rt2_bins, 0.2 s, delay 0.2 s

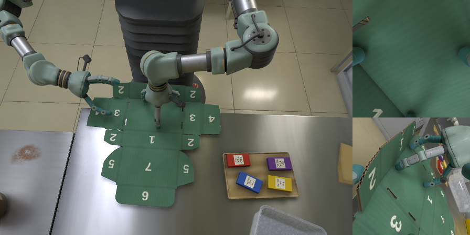R 415 -150 65, 9 95 -30, 87 7 49, 126, tips 0 -68 148, 63 36 146, -63 36 146. L 446 15 17, 2 0 -100, 100 -3 2, 121, tips 0 69 146, 59 -34 146, -59 -34 147. Base. Camera 867 74 789, -45 0 -89, -4 100 2

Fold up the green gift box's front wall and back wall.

0 154 122 135 128 131 134 25 128 128 128 128 128 128 128 128 128 128 129 130 125 113 129 39 128 127 128 128 128 128 128 128 128 128 128 128
